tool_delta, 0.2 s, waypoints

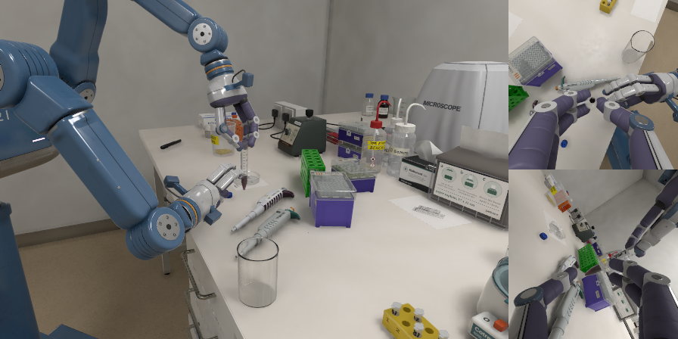R -53 280 682, 44 0 90, 42 -88 -21, 45, tips 0 -32 145, 12 30 146, -12 30 146. L -24 194 712, 31 91 -26, -70 4 -71, 6, tips 0 12 145, 12 -12 146, -12 -12 146. Camera 1311, 0 34 94, 100 -1 0

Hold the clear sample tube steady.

R500500501500500500501t500499500i500500500m500500500 L503511502497500503494t500493497i500506498m500506498
